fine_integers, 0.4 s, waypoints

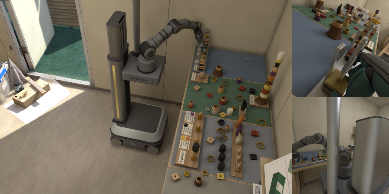R 463 326 37, 38 7 -92, 11 -99 -3, 27, tips 12 12 91, 14 66 92, 5 37 54. Base. Camera 447 -1571 1318, -17 69 -70, 97 25 1
46342,32584,3715,-30289,-1519,-6108,2733,1219,1155,9091,1364,6571,9184,549,3724,5406,0,0,0

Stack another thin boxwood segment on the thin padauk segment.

46360,32580,5641,-30286,-1521,-6104,2887,1302,1090,9088,1263,6758,9184,550,3651,6120,-1,8,0
